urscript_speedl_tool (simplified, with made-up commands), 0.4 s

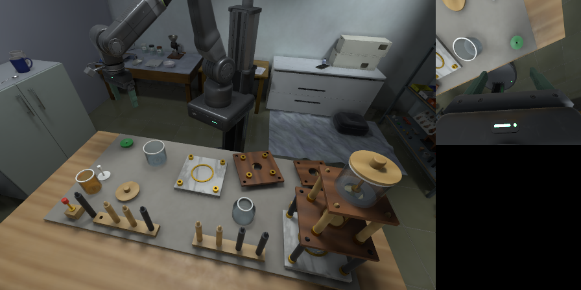R -360 412 708, 0 100 1, -84 0 54, 94. Base. Camera 655, 1 67 74, 100 -2 0

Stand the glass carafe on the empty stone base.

speedl(in_tool([0.027, -0.232, 0.047, -0.01, 0.01, -0.13]), a=5)
rq_move(37)
set_base([0.000, 0.000, 0.000])
